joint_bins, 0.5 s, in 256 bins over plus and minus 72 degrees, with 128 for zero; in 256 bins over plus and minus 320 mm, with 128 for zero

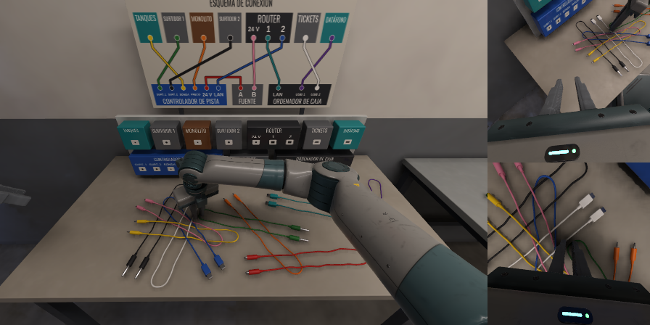R joints 77 0 -87 83 65 -82 52, 618 163 16, 22 13 -97, 53 -85 0, 15. L joints 78 98 -69 108 109 -67 -26, 498 559 221, 47 -33 -82, -57 -82 0, 30. Torso joints 647. Base. Head 0 36. Camera 140 2 589, 81 0 -59, 0 -100 0

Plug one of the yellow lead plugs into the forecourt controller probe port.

128 128 128 128 128 128 128 30 128 128 128 128 128 128 128 59 128 128 128 128 128 128
